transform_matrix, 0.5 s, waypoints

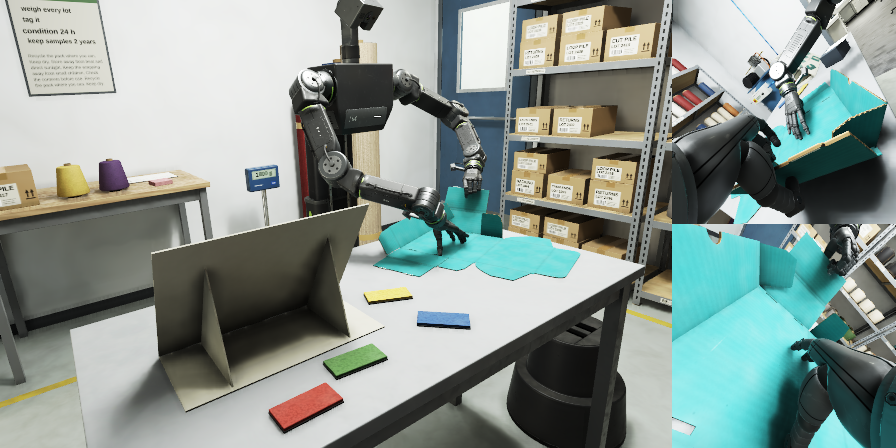R 489 -23 801, 2 5 -100, -8 100 5, 81, tips -16 -20 91, 20 108 93, -9 112 98, -17 113 90, -33 105 70. L 411 199 903, 18 -29 -94, -49 80 -34, 28, tips 13 -12 91, 13 -67 91, 5 -36 62, -8 -34 56, -18 -33 50. Base. Camera 1295 -1044 1281, -76 58 -29, 61 79 -5
right matrix: -0.996 -0.083 0.019 0.489 -0.082 0.995 0.050 -0.023 -0.023 0.048 -0.999 0.801; gripper: 0.081; thumb: -0.016 -0.020 0.091; index: 0.020 0.108 0.093; middle: -0.009 0.112 0.098; ring: -0.017 0.113 0.090; little: -0.033 0.105 0.070
left matrix: -0.853 -0.491 0.176 0.411 -0.521 0.802 -0.290 0.199 0.001 -0.340 -0.941 0.903; gripper: 0.028; thumb: 0.013 -0.012 0.091; index: 0.013 -0.067 0.091; middle: 0.005 -0.036 0.062; ring: -0.008 -0.034 0.056; little: -0.018 -0.033 0.050
base: 0.000 0.000 0.000

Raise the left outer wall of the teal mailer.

right matrix: -0.997 -0.079 0.000 0.487 -0.079 0.997 0.014 -0.023 -0.001 0.014 -1.000 0.791; thumb: -0.014 -0.019 0.093; middle: -0.011 0.104 0.102; ring: -0.013 0.110 0.092
left matrix: -0.856 -0.492 0.162 0.434 -0.518 0.812 -0.271 0.108 0.002 -0.315 -0.949 0.933; gripper: 0.027; thumb: 0.014 -0.013 0.091; ring: -0.008 -0.034 0.055; little: -0.018 -0.033 0.051
